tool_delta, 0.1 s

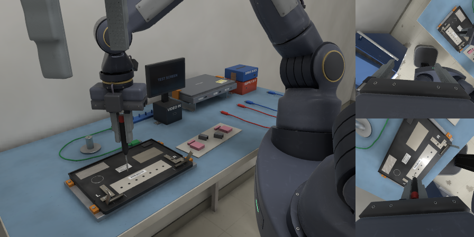R -129 289 561, 0 100 0, 99 0 -12, 15. L -81 44 269, 0 100 0, 21 0 98, 110. Base. Camera 435, -1 40 92, 100 2 0

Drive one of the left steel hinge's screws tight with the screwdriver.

R488490501500500438485 L500500500 B500500500
